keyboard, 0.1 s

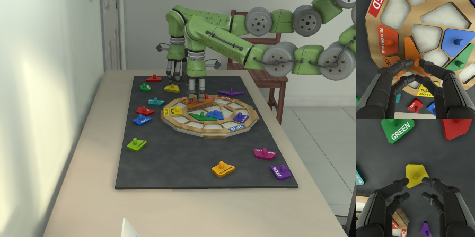R 4 575 1644, 0 100 -1, 33 1 94, 26, tips 18 -21 146, 18 21 147, -18 21 147, -18 -21 147. L 69 573 1436, 0 100 0, 13 0 -99, 6, tips 18 12 145, 18 -10 145, -18 -5 143, -18 4 143. Base. Camera 632, 1 42 91, 100 -2 0

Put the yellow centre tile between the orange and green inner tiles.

R> f2 s1 x1 L> f1 e2 x6
